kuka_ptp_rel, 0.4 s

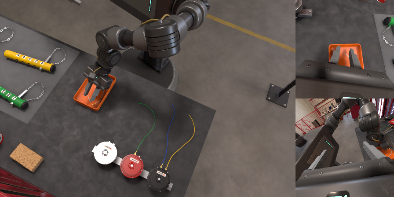R joints 84 37 -29 122 -64 42 -69, 353 -79 342, -31 88 -36, 95 26 -17, 110. L joints 120 11 -125 116 -59 -25 9, 590 113 60, 65 -3 -76, -4 -100 0, 28. Torso joints 619. Base. Camera 841 525 1017, -38 -20 -90, -60 79 8

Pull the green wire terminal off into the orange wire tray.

R: PTP_REL {A1 0.18, A2 -0.08, A3 -0.07, A4 -0.24, A5 -0.08, A6 0.06, A7 -0.04}
L: PTP_REL {A1 2.92, A2 10.38, A3 -2.04, A4 2.18, A5 -0.37, A6 0.88, A7 -4.60}
SET_torso({t1 -1.2})
